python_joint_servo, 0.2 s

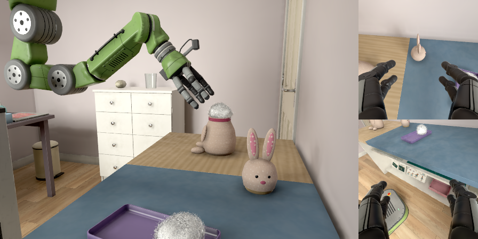R joints 74 -44 88 46 154 165 87, 303 -357 81, 51 64 -58, 76 -65 -5, 126, tips 18 -74 147, 18 74 147, -18 74 147, -18 -74 147. L joints 13 -22 95 52 28 -100 125, 608 336 256, 62 20 -76, 31 -95 0, 95, tips 18 56 146, 18 -56 147, -18 -55 146, -18 56 146. Torso joints 690. Base. Camera 928 -317 334, -51 84 -19, 85 52 -1
right.servo_j([1.284, -0.761, 1.532, 0.811, 2.694, 2.880, 1.515])
right.gripper.move(0.126)
right.move_thumb(0.018, -0.074, 0.147)
right.move_index(0.018, 0.074, 0.147)
right.move_middle(-0.018, 0.074, 0.147)
right.move_ring(-0.018, -0.074, 0.147)
left.servo_j([0.231, -0.386, 1.655, 0.899, 0.484, -1.753, 2.181])
left.gripper.move(0.095)
left.move_thumb(0.018, 0.056, 0.146)
left.move_index(0.018, -0.056, 0.147)
left.move_middle(-0.018, -0.055, 0.146)
left.move_ring(-0.018, 0.056, 0.146)
torso.move(0.690)
base.move(0.000, 0.000, 0.000)

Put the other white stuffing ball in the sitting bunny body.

right.servo_j([1.284, -0.760, 1.530, 0.812, 2.695, 2.879, 1.516])
left.servo_j([0.119, -0.396, 1.622, 0.901, 0.426, -1.701, 2.210])
left.gripper.move(0.096)
base.move(0.000, 0.000, -0.001)
